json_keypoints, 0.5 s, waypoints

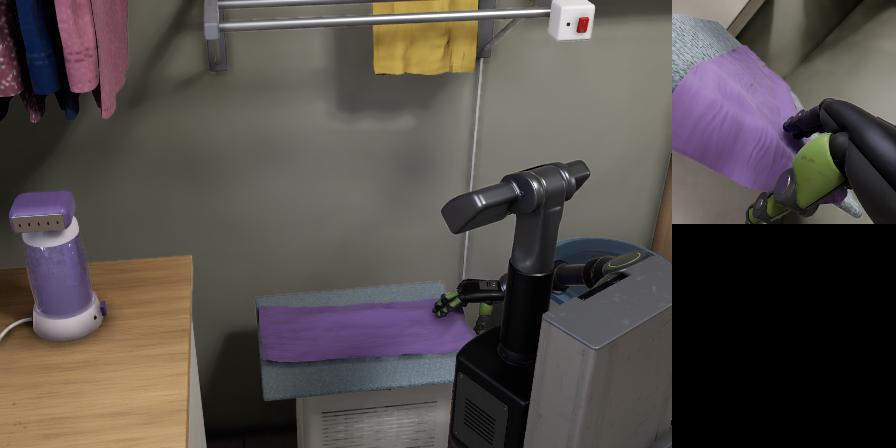R 486 -325 15, 29 33 -90, 60 67 44, 83, tips 16 -2 113, 25 97 111, 7 102 114, -12 47 63, -26 44 58. Camera -578 814 1149, 70 -52 -50, -60 -80 -1
{"arm": {"points": [450.8, -364.5, 123.0, 454.2, -359.9, -7.5, 516.8, -290.9, 37.6], "thumb": [16.1, -2.0, 113.2], "index": [25.2, 96.8, 110.8], "middle": [7.2, 102.4, 114.2], "ring": [-11.7, 46.7, 63.1], "little": [-25.9, 43.7, 58.2]}}

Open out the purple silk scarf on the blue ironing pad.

{"arm": {"points": [461.6, -353.2, 123.3, 465.2, -348.6, -7.3, 527.8, -279.6, 37.9], "thumb": [16.3, -1.6, 113.2], "index": [25.4, 100.2, 109.5], "middle": [7.1, 102.0, 114.0], "ring": [-11.7, 46.7, 63.2], "little": [-25.8, 43.6, 58.3]}}
